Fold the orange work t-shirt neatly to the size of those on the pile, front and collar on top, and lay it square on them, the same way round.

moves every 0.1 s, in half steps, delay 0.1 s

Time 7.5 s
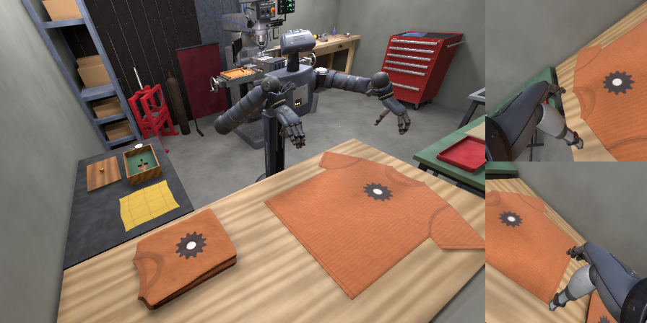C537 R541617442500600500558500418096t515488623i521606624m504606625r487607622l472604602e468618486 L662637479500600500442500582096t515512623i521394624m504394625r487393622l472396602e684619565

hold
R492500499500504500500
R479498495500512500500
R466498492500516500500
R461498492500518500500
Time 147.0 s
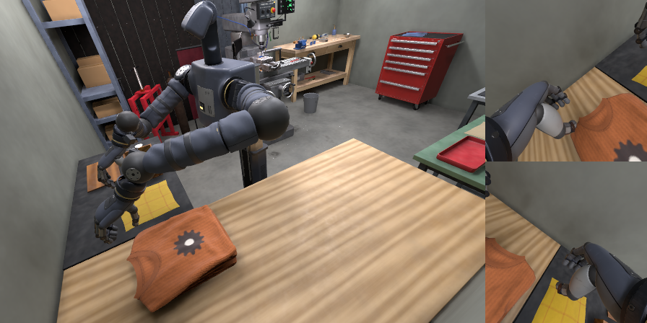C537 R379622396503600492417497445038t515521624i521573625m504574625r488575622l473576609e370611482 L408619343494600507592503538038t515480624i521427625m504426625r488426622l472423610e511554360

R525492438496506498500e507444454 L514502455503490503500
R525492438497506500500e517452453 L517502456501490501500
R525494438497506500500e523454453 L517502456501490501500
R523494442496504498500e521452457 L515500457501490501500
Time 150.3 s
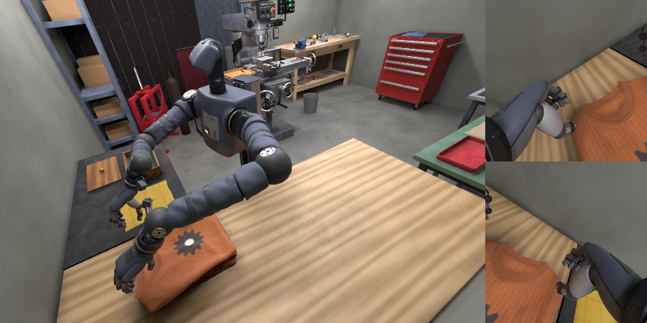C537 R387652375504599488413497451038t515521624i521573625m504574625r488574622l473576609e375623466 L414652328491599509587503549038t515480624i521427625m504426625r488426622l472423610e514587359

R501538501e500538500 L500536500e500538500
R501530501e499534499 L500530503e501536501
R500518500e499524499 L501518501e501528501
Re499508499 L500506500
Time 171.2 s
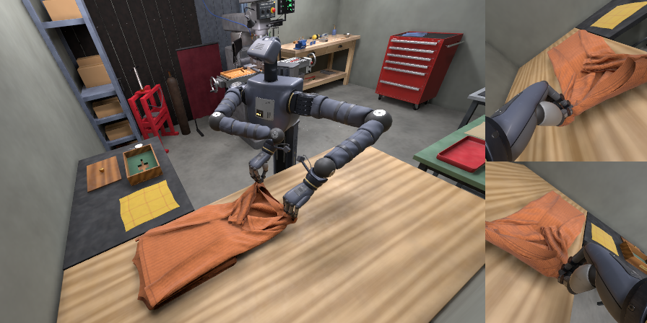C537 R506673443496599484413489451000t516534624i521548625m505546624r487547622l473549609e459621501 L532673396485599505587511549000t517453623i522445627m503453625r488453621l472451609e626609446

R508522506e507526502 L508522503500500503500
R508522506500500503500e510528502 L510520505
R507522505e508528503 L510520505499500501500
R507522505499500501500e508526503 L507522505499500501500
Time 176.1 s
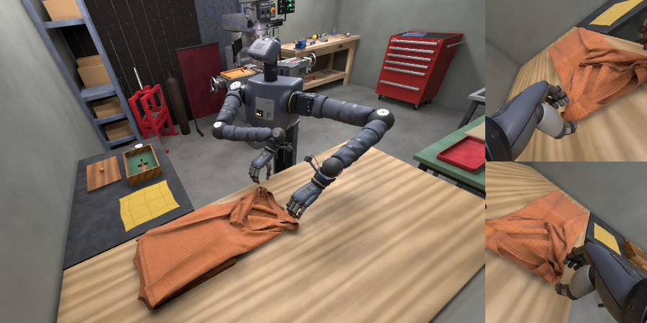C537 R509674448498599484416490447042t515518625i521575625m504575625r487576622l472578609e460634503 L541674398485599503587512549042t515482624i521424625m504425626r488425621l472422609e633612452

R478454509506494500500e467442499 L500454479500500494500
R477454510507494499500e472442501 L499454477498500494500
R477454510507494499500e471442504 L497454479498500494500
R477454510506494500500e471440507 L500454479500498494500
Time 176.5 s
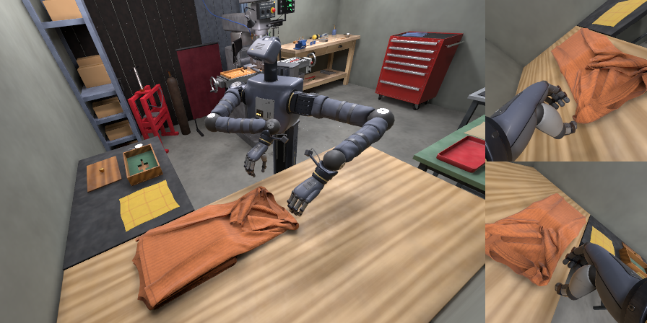C537 R504664450499599489419492443042t515518625i521576625m504575625r487576622l472578609e453622503 L541664394489599502587508549042t515482624i521424625m504425626r488425621l472422609e631611451

R477454510506494500500e473440508 L501454477500498494500
R478456509506494500500e474440513 L499456477499500496500
R476458506506494500500e474440515 L493458471499500496500
R476460503504492499500e478440517 L489460467499500496500
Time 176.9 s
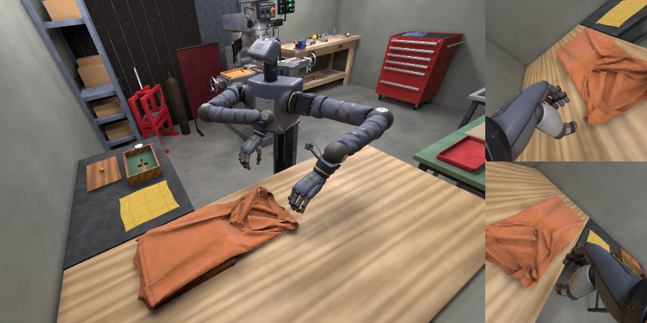C537 R499654452499600493421494438042t515518625i521576625m504575625r487576622l472578609e447609505 L541654388493600502587505549042t515482624i521424625m504425626r488425621l472422609e628609448

R476462503503494500500e478440520 L488462465499500496500
R476462506503494500500e483442520 L489462464
R477462504503494500500e483444523 L489462464499500499500
R476462503503494500500e484448525 L491462465499500496500
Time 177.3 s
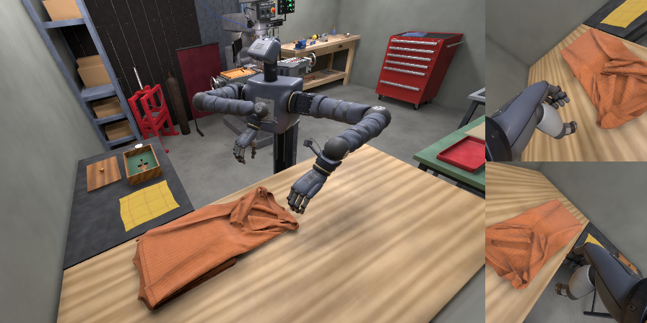C537 R494646453499600495425496434042t515518625i521576625m504575625r487576622l472578609e443596509 L538646380495600502587503549042t515482624i521424625m504425626r488425621l472422609e622604443

R476462503503492500500e482462524 L489462467
R474462504504494499500 L488462465497500497500
R476462506504494499500 L488462465
R477462504503494500500 L489462464500500497500
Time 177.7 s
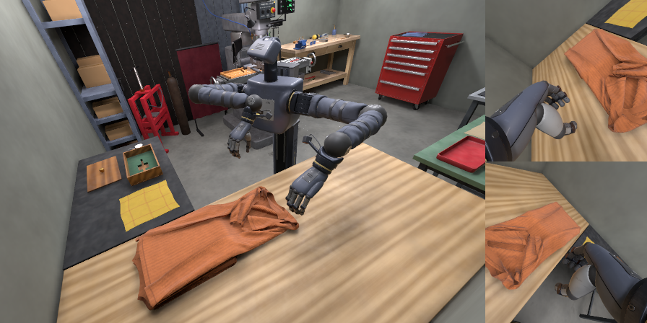C537 R488636454500600498428499430042t515518625i521576625m504575625r487576622l472578609e437587516 L536636372498600501587502549042t515482624i521424625m504425626r488425621l472422609e613599438

R476462503503494500500 L489462464499500496500
R479466503503494500500 L491466468
R487480503 L494480481
hold
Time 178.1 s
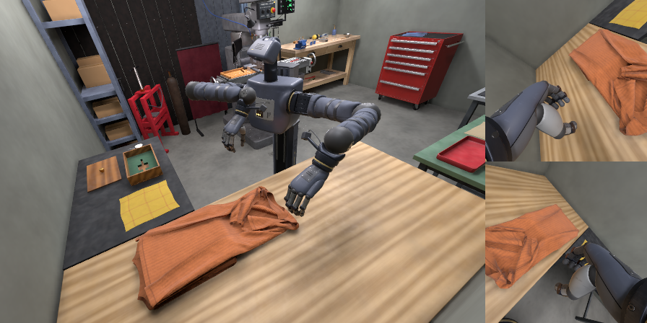C537 R484630455500600500431500428042t515518625i521576625m504575625r487576622l472578609e435584519 L534630365500600500587500549042t515482624i521424625m504425626r488425621l472422609e607596435

hold
hold
hold
hold
B503500499
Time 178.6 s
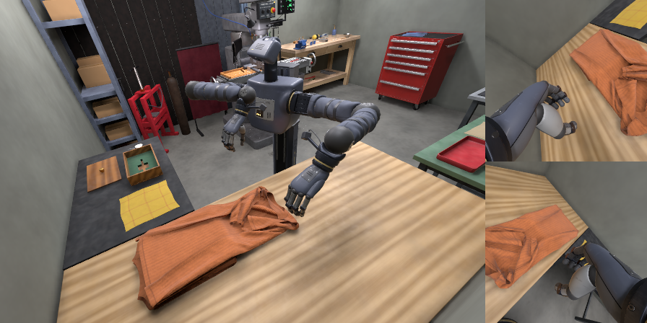C537 R484630455500600500431499428042t515518625i521576625m504575625r487576622l472578609e434584519 L534630365500600500587500549042t515482624i521424625m504425626r488425621l472422609e606596435

B511500497
B522500494
R495502494 B533500490
B542499487
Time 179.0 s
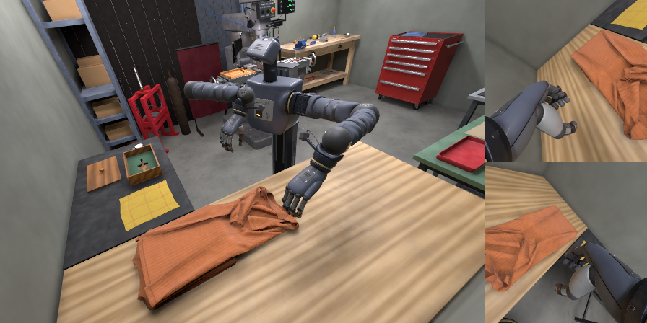C537 R479629451499600499430499428042t515518625i521576625m504575625r487576622l472578609e428584514 L529629361499600500588501548042t515482624i521424625m504425626r488425621l472422609e598596427

B550499484
B557499484
B562499484
B565499482
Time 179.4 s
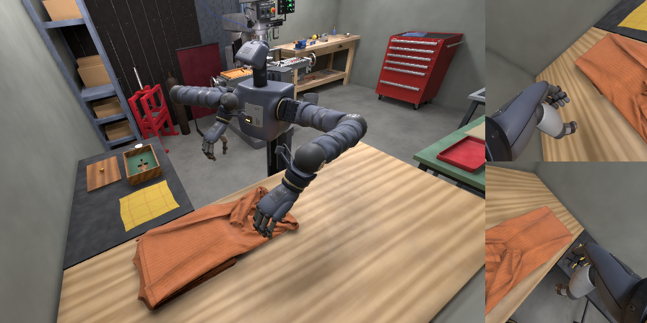C537 R462629438499600499427499431042t515518625i521576625m504575625r487576622l472578609e416584505 L507629346500600500590500545042t515482624i521424625m504425626r488425621l472422609e582596411

B566499481
B565499481
L500498503 B562499482
B558499483
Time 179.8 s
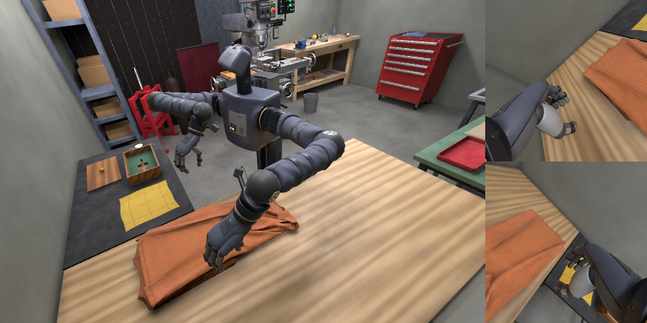C537 R436630420500600500424500436042t515518625i521576625m504575625r487576622l472578609e394584490 L476630326500600500592500539042t515482624i521424625m504425626r488425621l472422609e555596387

B552499485
B544499488
B535500491
B526500494
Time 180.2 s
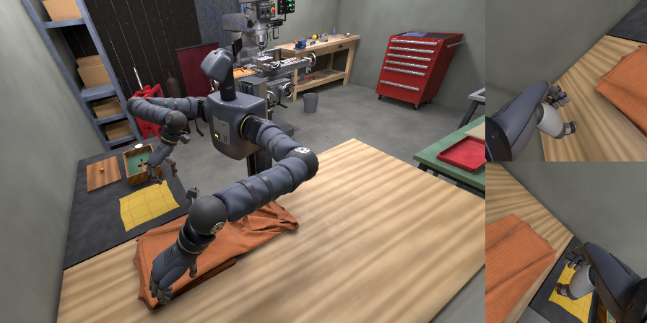C537 R414630407500600500420500439042t515518625i521576625m504575625r487576622l472578609e376584479 L450630311500600500594500535042t515482624i521424625m504425626r488425621l472422609e532596369

B515500496
hold
hold
hold
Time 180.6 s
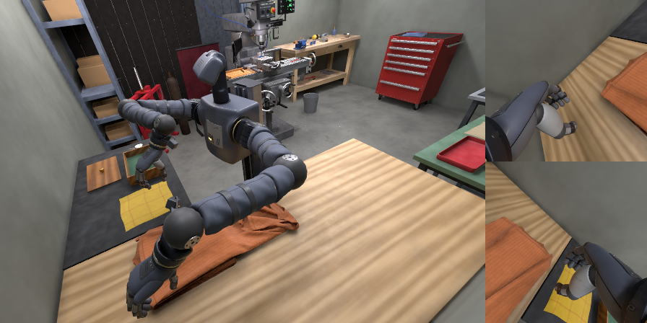C537 R408630403500600500420500440042t515518625i521576625m504575625r487576622l472578609e371584475 L442630307500600500594500534042t515482624i521424625m504425626r488425621l472422609e525596363

hold
hold
hold
hold
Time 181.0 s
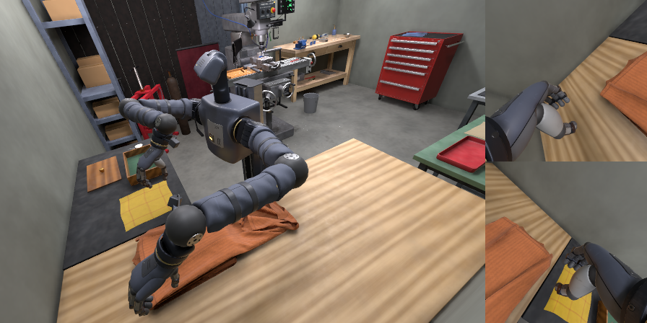C537 R408630403500600500420499440042t515518625i521576625m504575625r487576622l472578609e371584475 L443630307500600500594500534042t515482624i521424625m504425626r488425621l472422609e525596363

hold
R497510497499502499500t500508500i500494501m500493500r500493500l500494500 L491514511501498501500t500493500i500506500m500507500r500506500l501507500
R492520491t500513500i500489501m500488500r500488500l500489500 L481530517501496501500t500488500i500511500m500512500r500512500l501513500
R488524489497502500500t500512500i500488500m500488500r500488500l500489500 L476536518501496501500t500488500i500512500m500512500r500512500
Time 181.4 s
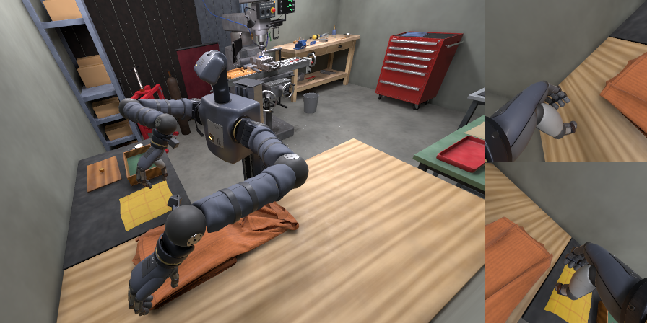C537 R408631403500600499419500441034t515522625i521572626m504571625r487572622l472574609e370585475 L441632309499600501594501535034t515478624i521428625m504429626r488428621l472427609e526597363

R489524491497504500500t500506499i500496499m500498500r500494500 L478534520503496503500t500496500i500505500m500506500r500505500l500505500
R491522492496504498500t501518494i500491497m500495498r500497500l500496500 L479532521503496503500t500497500i500504500m500503500r500503500l500502500
R492520491496504498500t500506498i500496499m500498499 L479532521501496501500t501493498i500504499m500503499
R492522491t501513495i500491498m500494498 L479534521503496500500t500498500i500502500m500501500
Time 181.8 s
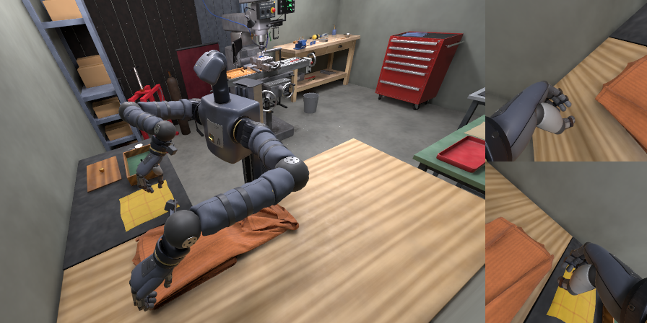C537 R406635401501600497418499443013t516535623i521563625m504564625r487563622l472565609e369588475 L437638312498600502593501537018t515470624i521436625m504438626r488437622l473435609e526599363

R491524490497502500500t502518492i500489496m500494498 L479534521504496502500t500494498i500503499m500502499
R491522490496504498500t499491503i500503501m500501501 L478534520503494503500t499502501i500499501m500499500
R492522491496504498500i500506502 L478532520503494503500
R491522492i500505502m500504502 L477532523503496503500
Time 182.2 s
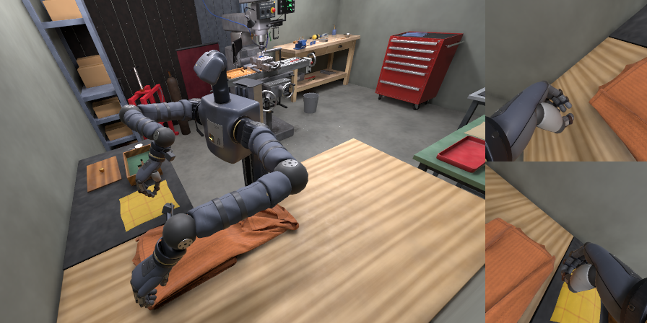C537 R404640398501600495417498445000t516546620i521557623m504558623r487562622l472564609e369591474 L432646317497600504591501541010t515465623i521440625m504440625r488438622l473436609e525600363

R491522492497502500500 L477534523503496503500e493500498
R492522491496504498500 L478532520501496501500
R492522491496504498500 L478530520501496501500
R489522491497504500500 L479534521503496503500
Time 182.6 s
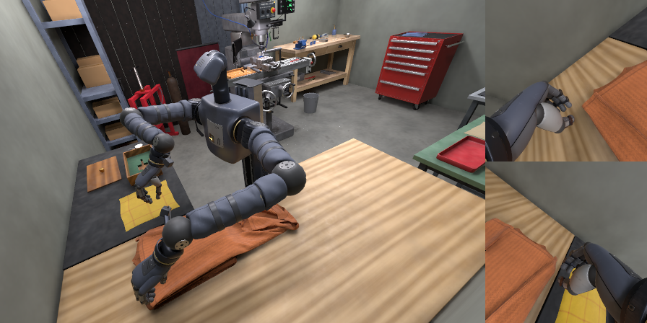C537 R402645396502600492415498447014t515532624i521562625m504561625r487562622l472564609e368595474 L427653321495600506590502544015t515468625i521438626m504439625r488438622l473436609e524601362

R489524491497504500500e499508499 L479534521503496503500
R492522491496502498500 L479534521501496501500
R492522491496502498500 L478534520501496501500
R492522491497504500500 L478534520503496503500
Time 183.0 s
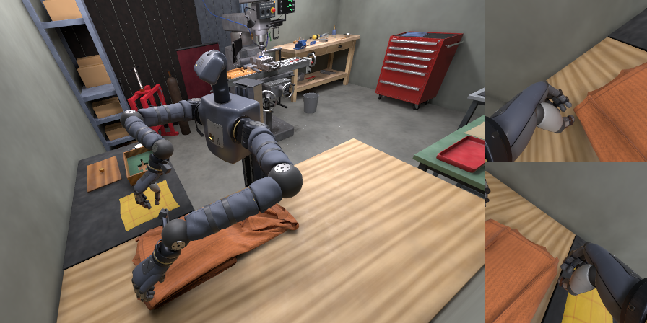C537 R400651394503599490414497449014t515532624i521562625m504561625r487562622l472564609e368598473 L422662327493599507588503547015t515468625i521438626m504439625r488438622l473436609e520603361

R494522490497504500500 L480534520503496503500
R496522490499502499500 L488534513
R498522491 L494536508500498500500
R499522493 L497538505
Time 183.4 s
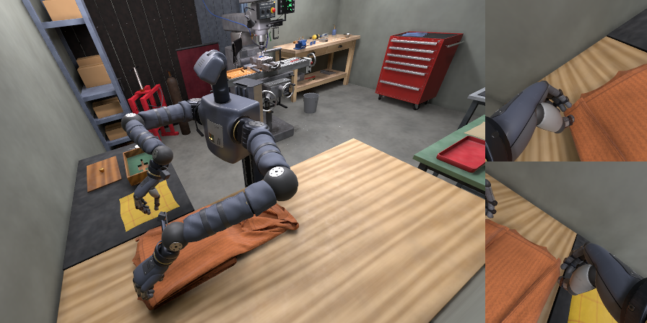C537 R399656391503599488413497451014t515532624i521562625m504561625r487562622l472564609e368601472 L418669330491599509587504549015t515468625i521438626m504439625r488438622l473436609e518605361

R502522493 L497538505
R501522492 L498536504e490508498
R501520492 L498536504e487504498
R502512496 L500520503
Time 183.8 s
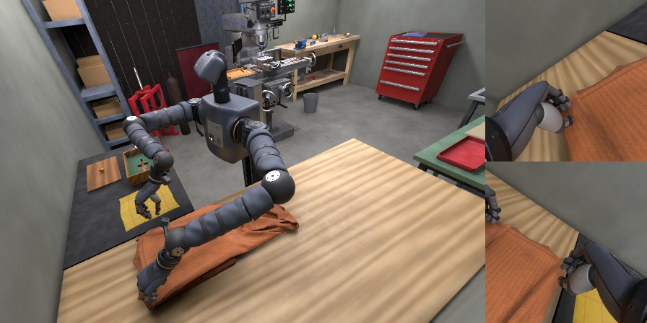C537 R399660390503599488413497451014t515532624i521562625m504561625r487562622l472564609e369604471 L417677331491599509587503550015t515468625i521438626m504439625r488438622l473436609e517607360

R500504500 L499506501
hold
hold
hold
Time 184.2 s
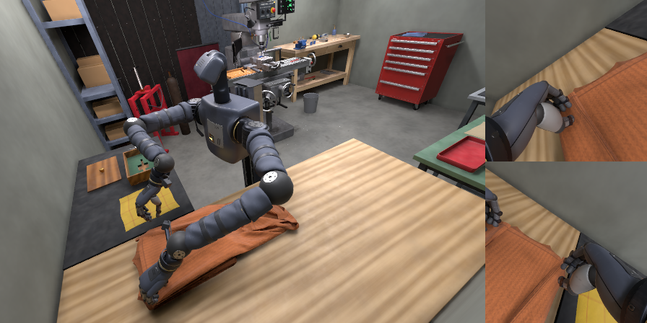C537 R399662389503599488413497451014t515532624i521562625m504561625r487562622l472564609e369605471 L417680331491599509587504550015t515468625i521438626m504439625r488438622l473436609e516607360

L500500500
hold
L501500501
L501502501
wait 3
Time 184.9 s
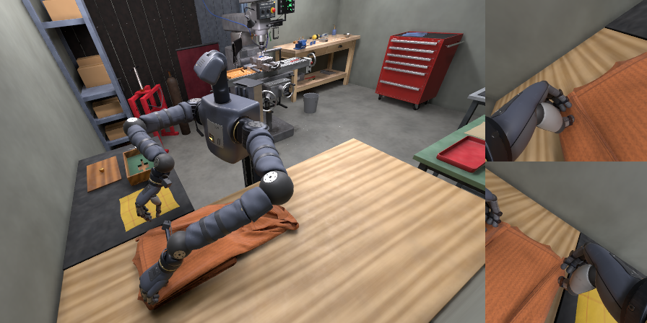C537 R399662389503599488413497451014t515532624i521562625m504561625r487562622l472564609e369605471 L417680331491599508587504550015t515468625i521438626m504439625r488438622l473436609e516607360

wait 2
L499500501
L497502505
L495502510
L495500510
L495498507
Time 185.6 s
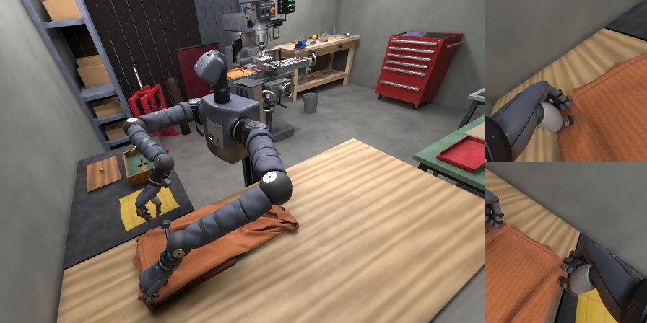C537 R399662389503599488413497451014t515532624i521562625m504561625r487562622l472564609e369605471 L417680333491599509587504550015t515468625i521438626m504439625r488438622l473436609e515607360

L495500507
L495502510
L495502510
L497500508
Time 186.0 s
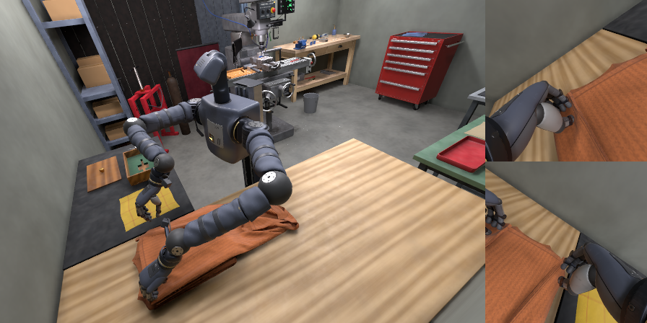C537 R399662389503599488413497451014t515532624i521562625m504561625r487562622l472564609e369605471 L415681335491599508587504550015t515468625i521438626m504439625r488438622l473436609e515607360

L495500510
L494500508
L494502508t501500500
L495502510
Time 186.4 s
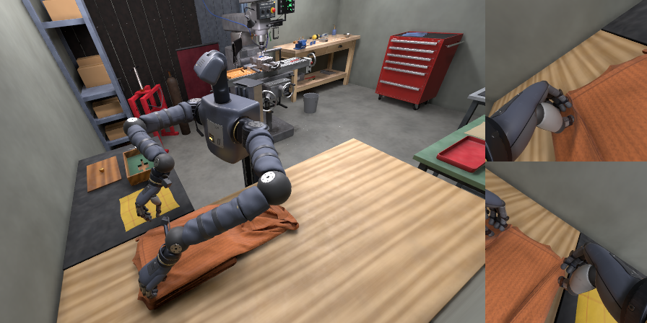C537 R399662389503599488413497451014t515532624i521562625m504561625r487562622l472564609e369605471 L414681336491599508587504550015t515468625i521438626m504439625r488438622l473436609e514607360

L495500510
L497500508
L497500508
L495502510m500499500
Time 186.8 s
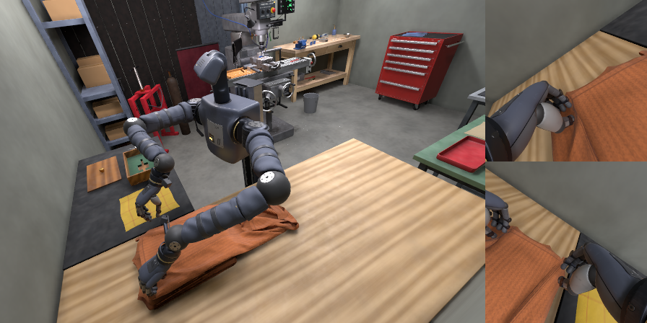C537 R399662389503599488413497451014t515532624i521562625m504561625r487562622l472564609e369605471 L414681338491599508587504550014t515468624i521438626m504439625r488438622l473436609e514607360

L494502508
L495500507
hold
hold
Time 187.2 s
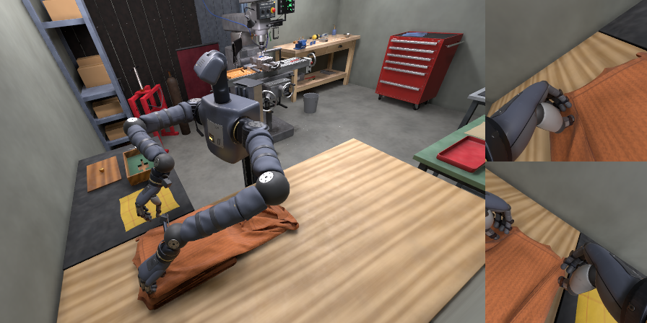C537 R399662389503599488413497451014t515532624i521562625m504561625r487562622l472564609e369605471 L413681339491599508587504549015t515468624i521438626m504438625r488438622l473436609e513607360

Lm500500501
hold
R499506499 L500494500
R498516494 L501480499
R498522491 L503470497501500499500
R498522491e503506497 L503466497
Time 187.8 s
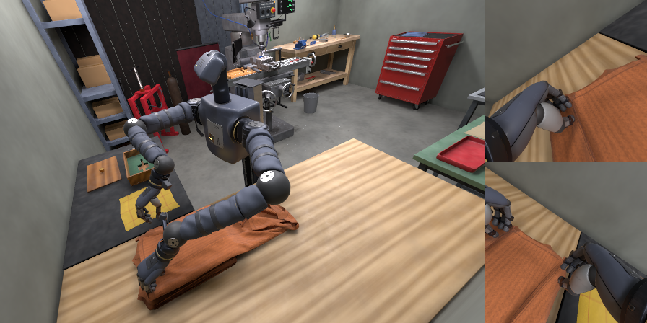C537 R398665388503599488413497451014t515532624i521562625m504561625r487562622l472564609e369607470 L413677339491599509587503550015t515468625i521438626m504438626r488438622l473436609e514606360

R498520494 L507468493e510488502
R499518496 L518470484
R500516497 L525474477
R501518499 L527478476
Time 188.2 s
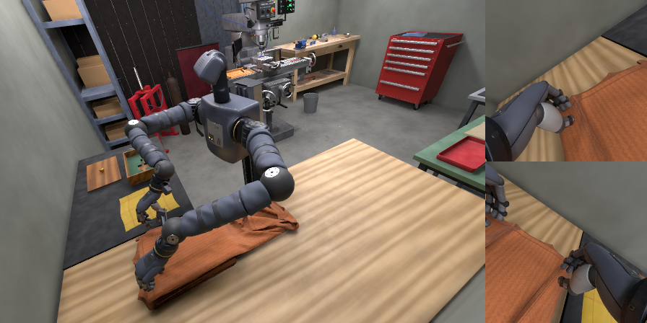C537 R398669387503599488413497451014t515532624i521562625m504562625r487562622l472564609e370608469 L416671336492599509587503550015t515468625i521438626m504438626r488438622l473436609e518604361

R500514497 L526476475
R499516499 L526476475
R499516499 L527474476
R500516497 L527476476
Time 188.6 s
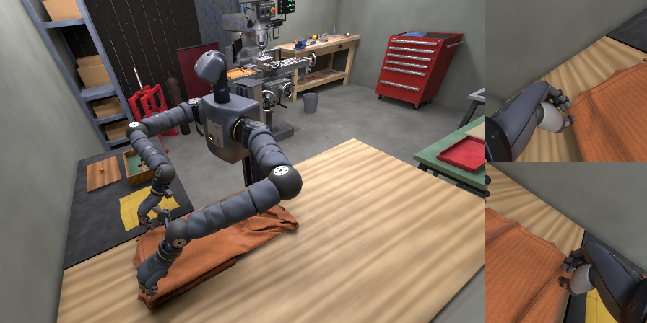C537 R398673387503599488413497451014t515532624i521562625m504562625r487562622l472564609e371610468 L422665331492599509587503550015t515468625i521438626m504438626r488438622l473436609e523604362

R500516497 L526476475
R500516497 L526476475
R500514497 L527474476
R499514499 L527476476
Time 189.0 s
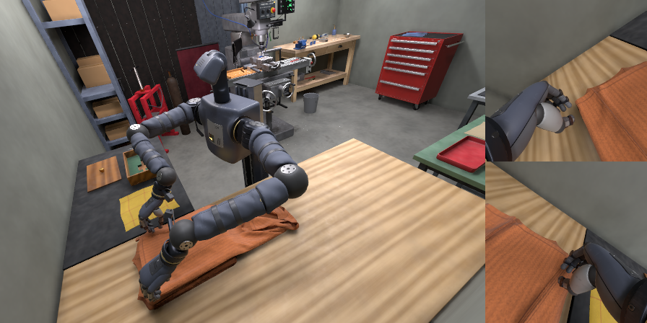C537 R398676386503599488413497451014t515532624i521562625m504562625r487562622l472564609e371612468 L427661326492599509587503550015t515468625i521438626m504438626r488438622l473436609e526604362

R500516500 L525476477
R501516499 L526476475e512492505
R500512497 L520480480
L509490492
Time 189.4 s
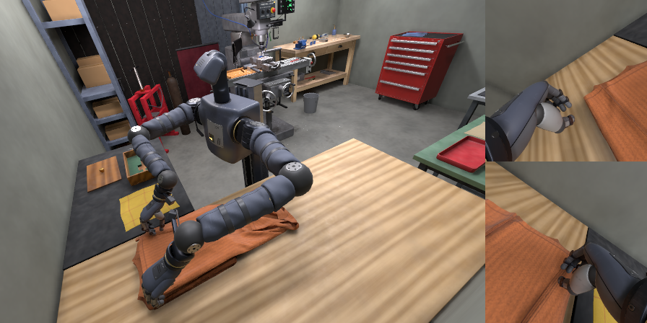C537 R398679385503599488413497451014t515532624i521562625m504561625r487562622l472564609e372614467 L433655320492599509587503550015t515468625i521438626m504438626r488438622l473436609e529603364

hold
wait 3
R500502500
R500504500
R500506500
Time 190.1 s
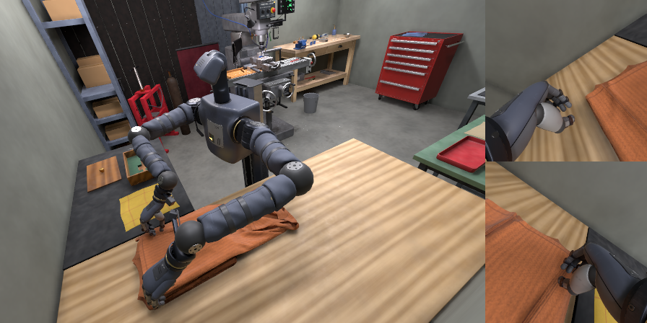C537 R398680385503599488413497451014t515532624i521562625m504561625r487562622l472564609e372615467 L434655320492599509587503550015t515468625i521438626m504438626r488438622l473436609e529603364

hold
R500504500
R500506500
R500506500
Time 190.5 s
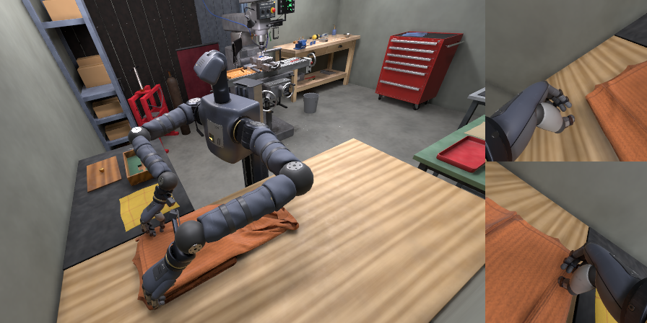C537 R398681385503599488413497451014t515532624i521562625m504561625r487562622l472564609e372615467 L434655320492599509587503550015t515468625i521438626m504438626r488438622l473436609e529603364

R500506500 L500500500
hold
hold
Rm500501501
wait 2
R501506499
R502506496t501500501m500502501
R505506493
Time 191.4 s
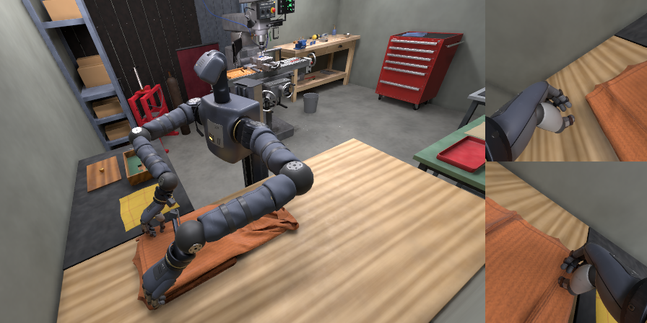C537 R398681385503599488413497451014t514532624i521562625m504561625r487562622l472564609e372615467 L434655320492599509587503550015t515468625i521438626m504438626r488438622l473436609e530603364

R508504491
R506504489
R506506489t503499500
R506504489
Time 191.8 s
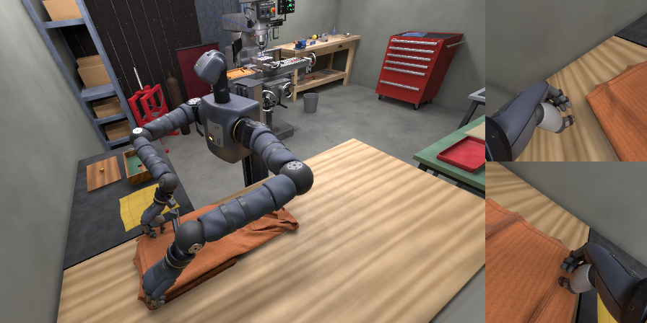C537 R399681383503599488413497451014t514533625i521562625m504562625r487562622l472564609e373616466 L434655320492599509587503550015t515468625i521438626m504438626r488438622l473436609e529603364

R506504489
R506504489
R508502491t502499500
R508502491
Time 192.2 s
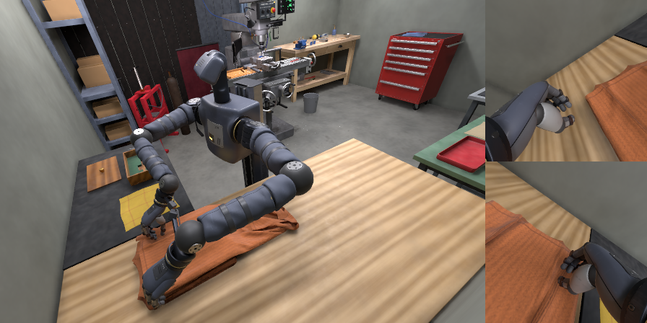C537 R400681381503599488413497451014t515533624i521562625m504562625r487562622l472564609e375616464 L434655320492599509587503550015t515468625i521438626m504438626r488438622l473436609e530603364

R506504489t502498500
R506504489
R506502489t501499500m500502501
R506504489
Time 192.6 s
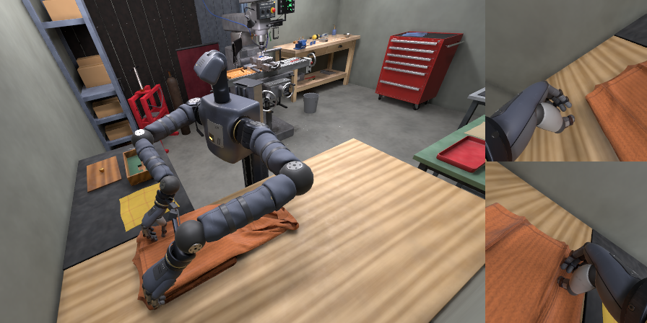C537 R401681379503599488413497451015t516531624i521562625m504562625r487562622l472564609e377617463 L434655320492599509587503550015t515468625i521438626m504438626r488438622l473436609e530603364

R508504491
R508504491t500499500
R506504489
R506502489
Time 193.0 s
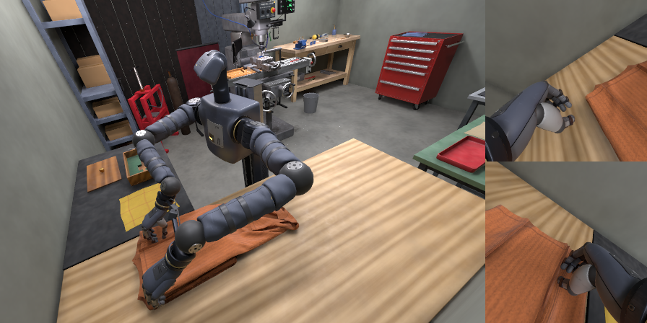C537 R402681377503599488413497451015t516531624i521562625m504562625r487562622l472564609e378617462 L434655320492599509587503550015t515468625i521438626m504438626r488438622l473436609e530603364

R506504489t500501500i500499500m500501501r500496500l500496500
R506504489t500506499i500497499m500499500r500495500l500495500
R508502491t501510497i500495498m500498499
R506504492t501509497m500497499r500497500l500498500
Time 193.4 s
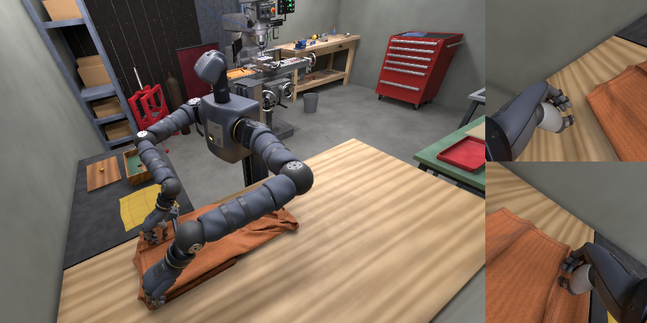C537 R404681375503599488413497451008t515536623i521559624m504560625r487558622l472559609e381617460 L434655320492599509587503550015t515468625i521438626m504438626r488438622l473436609e530603364

R505504490t501504499i500498500m500498500l500499500
R506502489
R508502491t500498501i500501501m500501501
R506502492t499498501r500499500l500498500
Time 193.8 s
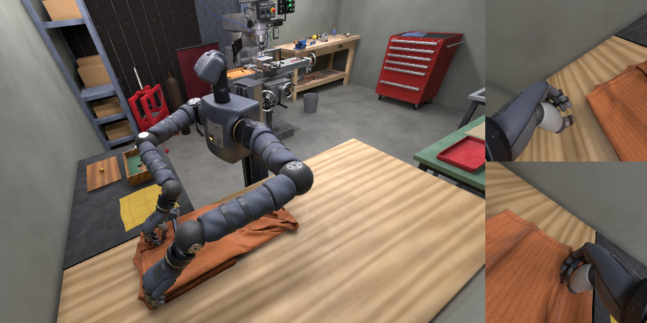C537 R405681373503599488413497451002t516540622i521557624m504558624r487556622l472558609e382618459 L434655320492599509587503550015t515468625i521438626m504438626r488438622l473436609e530603364

Rt499497501
Rt499497501
Rt500497501m500501501
Rt500497501i500501501
hold
Rr500499500
Rl500499500
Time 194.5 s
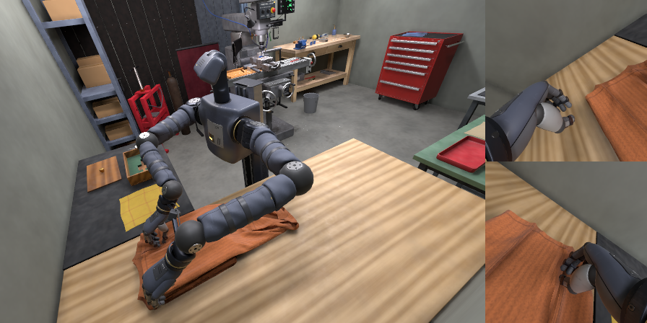C537 R405681373503599488413497451007t515536624i521558625m504558624r487555622l472556609e383618458 L434655320492599509587503550015t515468625i521438626m504438626r488438622l473436609e530603364

R501498499i500501500l501500500 L500498500t500505500i500495500m500495500r500495500l500495500
R501484501t500493501i500507500m500507501r500507501l499507501e494504505 L503494500t500514500i500487500m500487500r500490500l500488500
R501470501t500485501i500515500m500515501r500516501l499517501e491502508 L504490502500502500500t500515500i500485500m500485500r500485500l500487500
R498466504t500482500i500517500m500517500r501518500l500520500e493486504 L505488503l500490500
R498464507t500487500i500512500m500512500e491476505 L504486504m500496499
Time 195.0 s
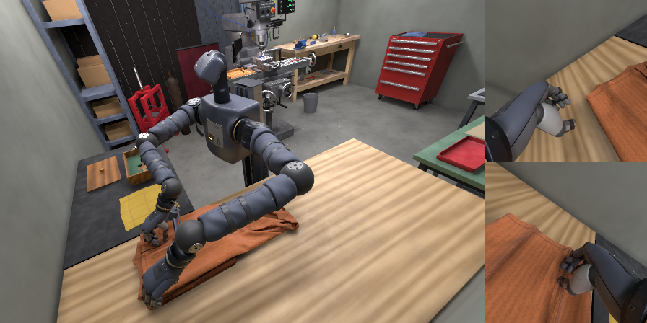C537 R406678373503599488413497451022t515529624i521565625m504565625r487562623l471564610e382618459 L434654320492599509587503549038t515479625i521426626m504427626r488428622l473425609e530603364

R499460514500498500500i500506500m500506500r500510499l501509499e485476510 L505484506499500501500
R500458521e481472512 L507484507l500499500
R500460527501496501500e481474514 L508484509499502499500
R500460527r500501500e481478514 L508484509e504498502
